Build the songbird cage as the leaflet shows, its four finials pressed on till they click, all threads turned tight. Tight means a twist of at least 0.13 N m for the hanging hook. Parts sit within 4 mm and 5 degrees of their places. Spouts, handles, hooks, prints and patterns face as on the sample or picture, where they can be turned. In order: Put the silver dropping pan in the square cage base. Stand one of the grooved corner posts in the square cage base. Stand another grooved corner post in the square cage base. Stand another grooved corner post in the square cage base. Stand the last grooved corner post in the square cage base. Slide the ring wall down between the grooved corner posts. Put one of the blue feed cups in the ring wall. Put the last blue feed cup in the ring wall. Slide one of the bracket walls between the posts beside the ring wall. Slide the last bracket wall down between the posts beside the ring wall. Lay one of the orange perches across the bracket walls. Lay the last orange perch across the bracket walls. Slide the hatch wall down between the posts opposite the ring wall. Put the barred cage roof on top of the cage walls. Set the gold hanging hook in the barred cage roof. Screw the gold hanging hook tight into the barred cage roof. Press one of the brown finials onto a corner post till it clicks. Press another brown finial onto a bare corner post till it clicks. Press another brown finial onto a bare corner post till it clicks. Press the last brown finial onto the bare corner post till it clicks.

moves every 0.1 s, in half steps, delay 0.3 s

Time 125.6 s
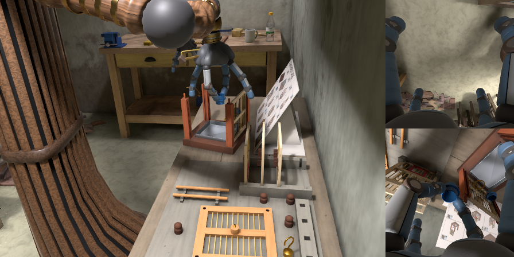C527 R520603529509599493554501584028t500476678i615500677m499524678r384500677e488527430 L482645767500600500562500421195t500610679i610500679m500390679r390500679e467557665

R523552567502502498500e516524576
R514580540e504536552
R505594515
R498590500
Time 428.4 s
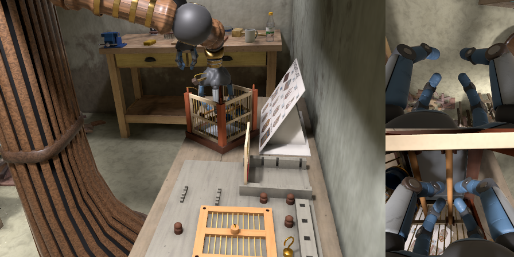C527 R516638573500600500507500600032t500474678i526500678m500526679r474500679e496537475 L482645767500600500562500422060t500540679i539500679m500460679r460500679e476543667

R509412460500512500500e511454461
R513420437500518502500
R516428422500522502500
R517430417500524500500
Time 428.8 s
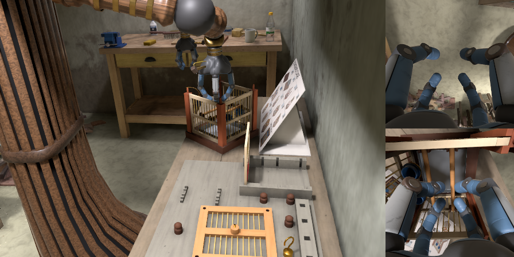C527 R518620567501600500513500599032t500474678i526500678m500526679r474500679e499528468 L482645767500600500562500422060t500540679i539500679m500460679r460500679e476543667

R518444411498526500500e490472425
R518464403498528502500e486476425
R519486397498530502500e477492419
R523496394500530500500e473496422
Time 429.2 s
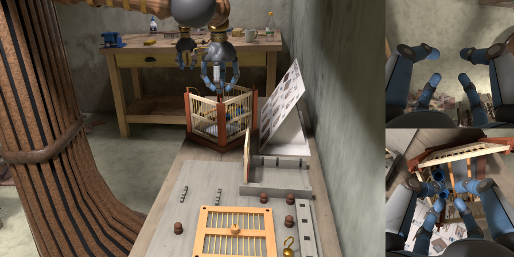C527 R521608552501600500529499596032t500474678i526500678m500526679r474500679e497522450 L482645767500600500562500422060t500540679i539500679m500460679r460500679e476543667

R523500394500530500500
R520504392498530500500
R519510395498530500500e463510432
R521516396500530500500e464506440
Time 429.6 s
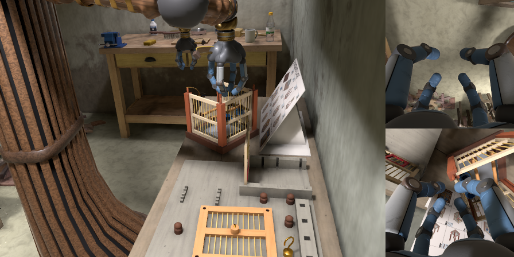C527 R527606526500600500553499585032t500474678i526500678m500526679r474500679e491520431 L482645767500600500562500422060t500540679i539500679m500460679r460500679e475543667

R521520396500530500500e463506442
R521520396500530500500e461508446
R520520401500528500500
R519518407500526500500
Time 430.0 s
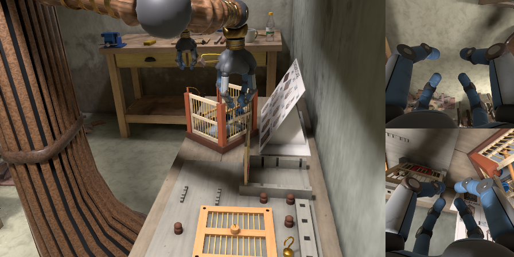C527 R531609506500600500568500573032t500474678i526500678m500526679r474500679e481521415 L482645767500600500562500422060t500540679i539500679m500460679r460500679e475543667

R513524430498520500500
R505528460498512500500
R499522486
R499510496500502498500
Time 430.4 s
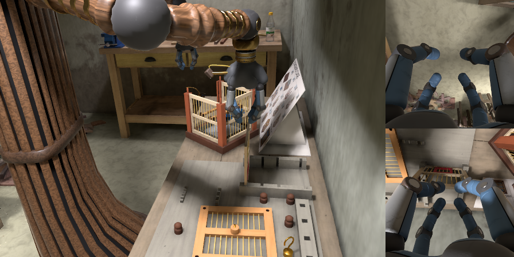C527 R536614487500600500581500559032t500474678i526500678m500526679r474500679e473524405 L482645767500600500562500422060t500540679i539500679m500460679r460500679e475543667

Re507496507
hold
hold
R497510494
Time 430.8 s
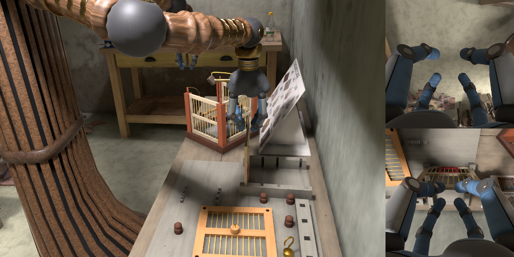C527 R536618486500600500583500556032t500474678i526500678m500526679r474500679e472526405 L482645767500600500562500422060t500540679i539500679m500460679r460500679e475543667

R496528491
R496536491500502500500
R497534494
R496524499
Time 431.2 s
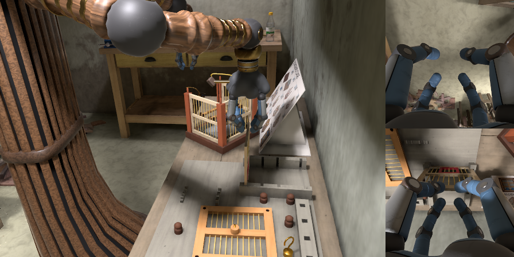C527 R536622484500600500583500556032t500474678i526500678m500526679r474500679e472527405 L482645767500600500562500422060t500540679i539500679m500460679r460500679e475543667

hold
R498500498
hold
Rt500499501
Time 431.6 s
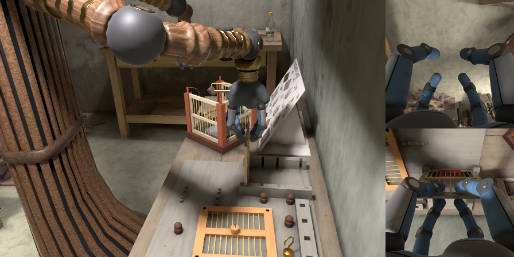C527 R536626484500600500583500556032t500474678i526500678m500526679r474500679e471530406 L482645767500600500562500422060t500540679i539500679m500460679r460500679e475543667

Rt500504500i496500500m500495500r505500500
Rt500504500
Rt500505500m500495500r505500500
Rt500504500i496500500m500495500r505500500
Rt500504500i496500500m500495500r505500500
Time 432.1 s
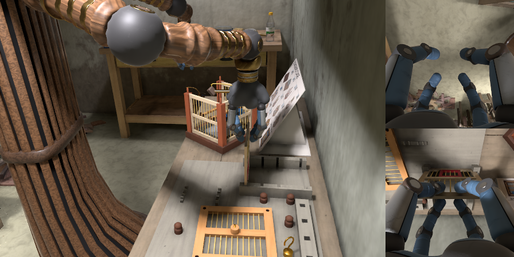C527 R536626484500600500583500556025t500478679i523500678m500522679r478500679e471530406 L482645767500600500562500422060t500540679i539500679m500460679r460500679e475543667

Rt500505500i496500500m500494500r505500500
Rt500505500i496500500m500494499r506500499
Rt500499500i495500500m500499499r503500500
Rt500502499i499500499m500497498r502500499
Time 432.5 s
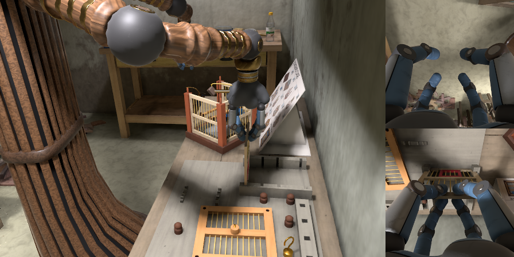C527 R536626484500600500583500556016t500482679i519500679m500518680r482500679e471530406 L482645767500600500562500422060t500540679i539500679m500460679r460500679e475543667

Rt500514492i482500489m501479488r520499488
Rt500526484i467500476m501464475r535499474
Rt500531478i461502468m502458466r542498465
Ri467505473r541496465
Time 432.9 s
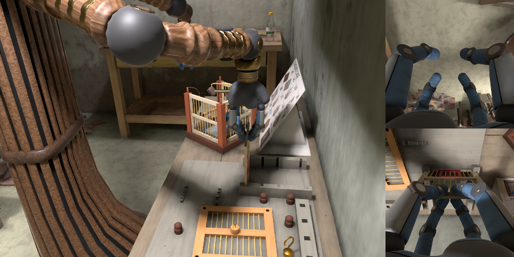C527 R536626484500600500583500556010t500484678i516499678m498514678r486502678e471530406 L482645767500600500562500422060t500540679i539500679m500460679r460500679e475543667

Rt500528479i469506475m504460467
Rr540495466
Ri469507475
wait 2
R498486498t499527480i469508476m505460467r540494466
R498468498
R496448501e510470500
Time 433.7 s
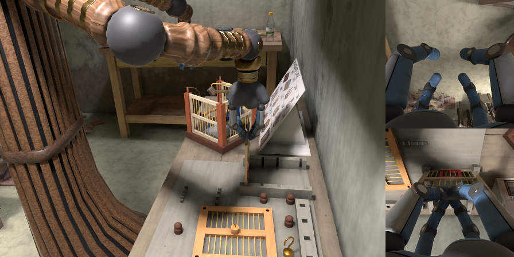C527 R536626484500600500583500555006t500487677i510497675m497512677r487503677e471530406 L482645767500600500562500422060t500540679i539500679m500460679r460500679e475543667

R495430505t499528480i470510476r540493466e512462500
R492418522500502500500t499528479r540492465e518462507
R484418546500508502500e526464518
R479418561500512502500t499527479i470511476m505460466r540491465e531466527
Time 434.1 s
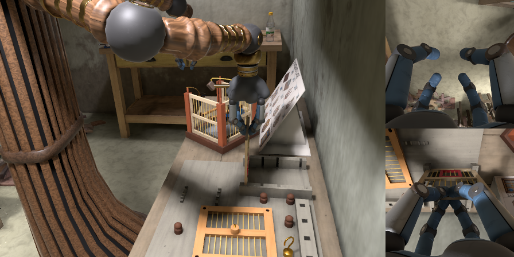C527 R535616485500600500583500556005t500487677i510497675m498512677r487503677e472525404 L482645767500600500562500422060t500540679i539500679m500460679r460500679e475543667

R477418563500512500500t499527479i470512476e535466534
R478420565500512500500t498527479r540490465e536466538
R477420563500512502500t498527480i470513476e536464540
R477418563500512502500t498527480
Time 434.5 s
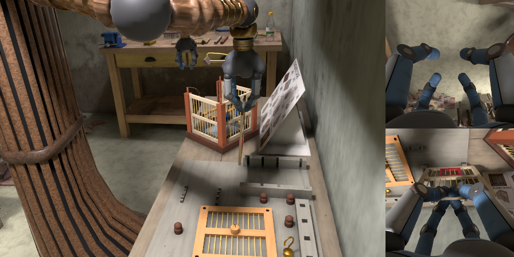C527 R532600495500600500587500550005t500487677i510497675m498512677r488503677e477516408 L482645767500600500562500422060t500540679i539500679m500460679r460500679e475543667

R477418563500512500500t498527480r541489465
R476422568502512500500t498527480i470514477
R475428572502514500500t498527480e535466555
R472444579500514502500t498527480i471515477r541488464e539466568
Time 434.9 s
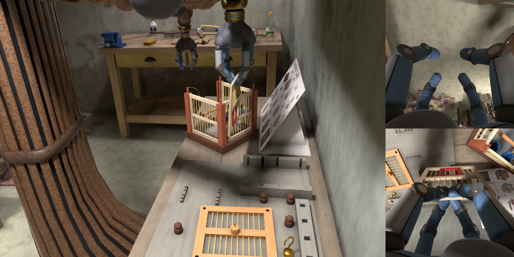C527 R528582510500600499591500542005t500487677i510497675m498512677r487503677e484508416 L482645767500600500562500422060t500540679i539500679m500460679r460500679e475543667

R472464589500516502500t498527480
R469482595500518500500t498527480i471516477m506459466
R467492598500518500500t498527480r541487464e535498587
R465498598502518500500t498527480i471517477e531498590 Le495498505
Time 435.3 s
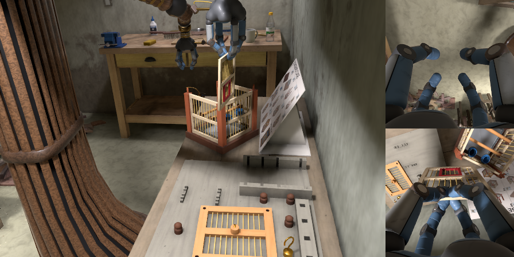C527 R523569527500600500595500532005t500487677i510497675m498512677r487503677e492502430 L482645767500600500562500422060t500540679i539500679m500460679r460500679e476544667

R465500598502518500500t497527479e530498592
R466500598502518500500t497527479i471518477r541486463 Le498508502
R468494600502518500500t497527479
R466498598502518500500t497527479
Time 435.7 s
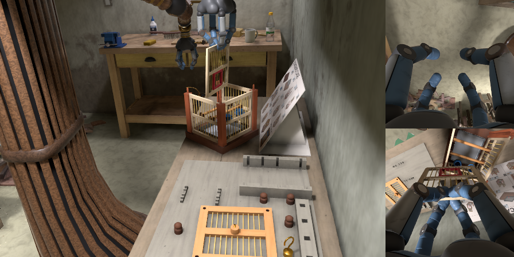C527 R515568552499600499599501516005t500487677i511497675m498512677r487503677e499501449 L481646767500600500562500422060t500540679i539500679m500460679r460500679e476544667

R466502598502518500500t497527480i472519478r541485463
R470504589502516498500t497527480
R473514572502514498500t497527480i472520478
R482526544502510500500t497527479m507459465e499516551
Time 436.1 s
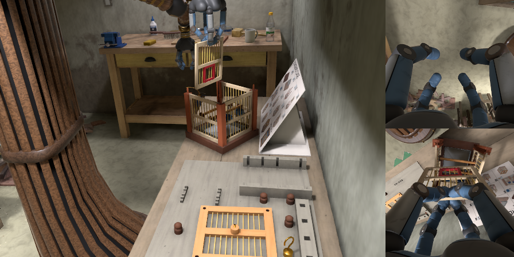C527 R509568571499600499600501504005t500487677i511497675m498512677r487503677e502501470 L482645767500600500562500422060t500540679i539500679m500460679r460500679e476543667

R493532516t497527479r542484462e499518525
R498526498t497527479i472521477e500512508
Rt497527480i472521478e500506500
R497500496t496527480i472522478r542483462
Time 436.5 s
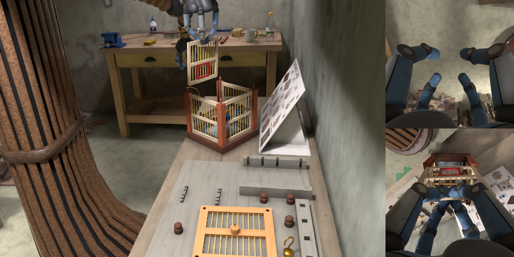C527 R505572585500600499600500495005t500487677i511498675m498512677r487503677e502504481 L482645767500600500562500422060t500540679i539500679m500460679r460500679e476543666

Rt496527480
Rt496527480
Rt496527480
R497498496500500498500t496527479r542482461
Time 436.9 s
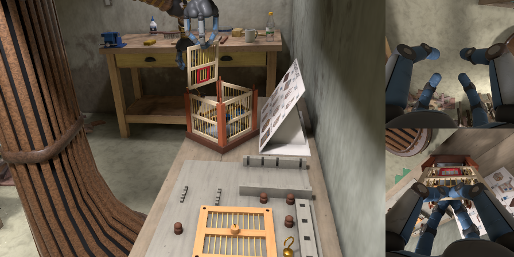C527 R505575585500600500600500495005t500487677i511498675m498512677r487503677e502505480 L482645767500600500562500422060t500540679i539500679m500460679r460500679e476543666

R495502493499502492500t496527479
R493504493498502488500t496527479
R491502496499502492500t496527480m508459465r542481461
Rt496527480
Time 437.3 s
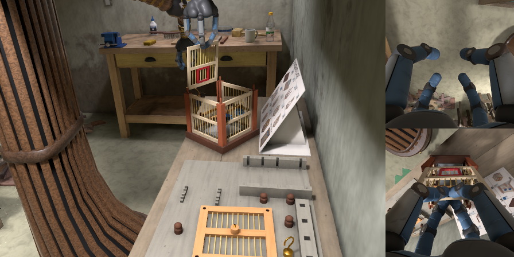C527 R505575585501600500600499495005t500487677i511498675m498512677r487502677e502504480 L482645767500600500562500422060t500540679i539500679m500460679r460500679e476543667

Rt496527479
Rt495527479
Rt495527479
Rt495527479r542480460
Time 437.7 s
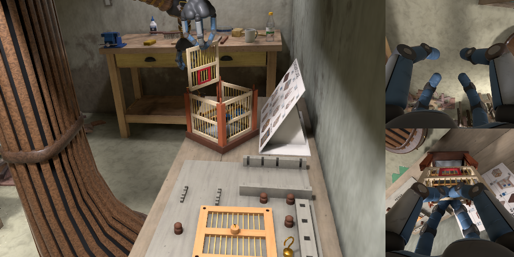C527 R504575585506600499600494493005t500487677i511498675m498512677r487502677e502504481 L482645767500600500562500422060t500540679i539500679m500460679r460500679e476543667

Rt495527479
R495498497498500500500t495527479m509459464
Rt495527479
R497498496t495528479
Rt495528479i472522477
Rt495527479
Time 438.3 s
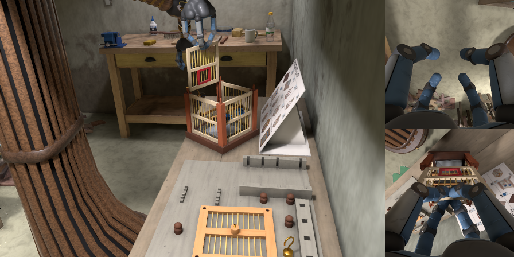C527 R504575584505600498600495493005t500487677i511498675m498512677r487502677e502503481 L482645767500600500562500422060t500540679i539500679m500460679r460500679e476543667

R497498496502500498500t495527479
Rt495528479
R497502496t495528479
R498504498t494528479
R498506498t494527479
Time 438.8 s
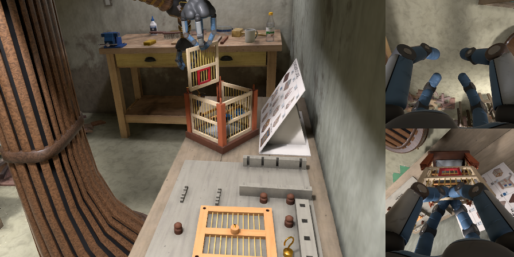C527 R504576584506600498600494493005t500487677i511498675m498512677r487502677e503503481 L482645767500600500562500422060t500540679i539500679m500460679r460500679e476543666

R498508498502500500500t494527479
R497510496t494527479
R497510496t494527479
R497496496t494527480m510458464
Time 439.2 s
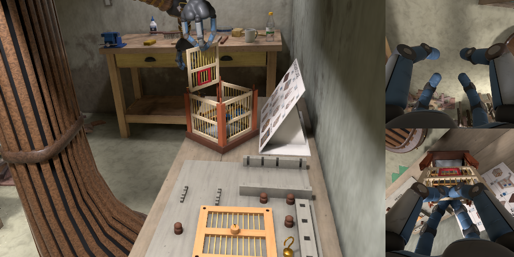C527 R505577584506600499600494493005t500487676i511498675m498512677r488502677e502504481 L482645767500600500562500422060t500540679i539500679m500460679r460500679e476543667

R495496497t494527480
Rt494527479
Rt494527479m510458463
Rt494527479
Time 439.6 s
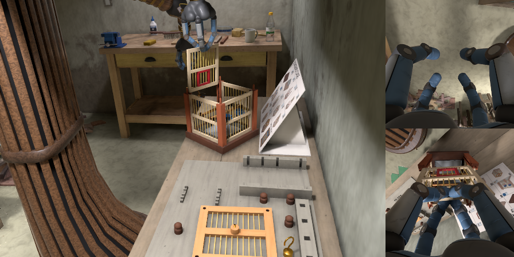C527 R505577584506600499600494493005t500487676i511498675m498512677r488502677e502505480 L482645767500600500562500422060t500540679i539500679m500460679r460500679e476543667

Rt494527479
R497498496t494527479
R497494496t494527479
R496492499t493527479
R496490501500502500500t493527479m511458463
Rt493527479
R498496498500502500500t493527480
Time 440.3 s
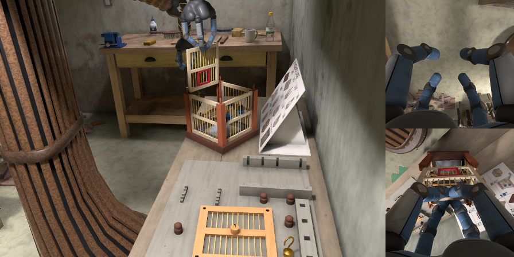C527 R504576584506600499600494493005t500487676i511498675m498512677r488502677e502504480 L482645767500600500562500422060t500540679i539500679m500460679r460500679e476543667

Rt493527480i472522478
Rt493527480
Rt493527480
Rt493527480
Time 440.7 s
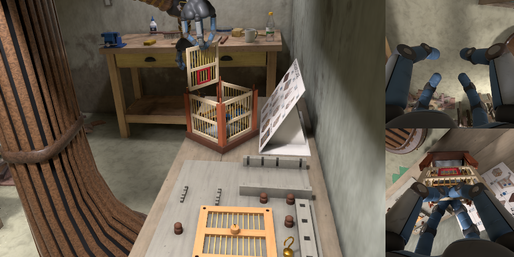C527 R504576584506600499599494492005t500487676i511498675m498512677r488502677e502504481 L482645767500600500562500422060t500540679i539500679m500460679r460500679e476543667

Rt493527480
R495498497t493527480
R495498497502500498500t493527479
R495498497503498495500t493527479m512458462
Rt493527479
Rt492527480
Rt492527480
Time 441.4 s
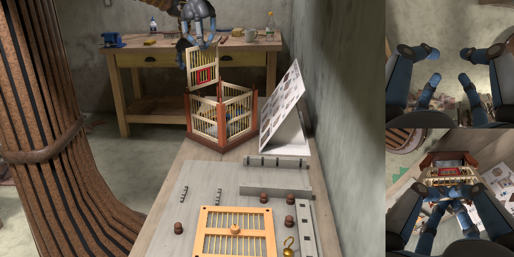C527 R504576584507600499599493492005t500487676i511498675m498512677r488502677e502504480 L482645767500600500562500422060t500540679i539500679m500460679r460500679e476543667

Rt492527480
Rt492527479
Rt492527479
Rt492527479
R496498499500502500500t492527480
R496500499t492527480
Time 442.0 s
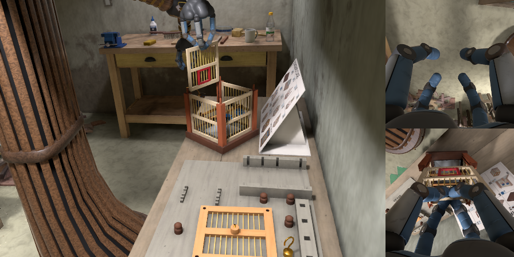C527 R504576584508600500599492493005t500487676i511498675m498512677r488502677e502504480 L482645767500600500562500422060t500540679i539500679m500460679r460500679e476543667

R498502498t492527480
Rt492527480
R497502496t492527480
R497502496t492527480m513458462
R497502496t492527480
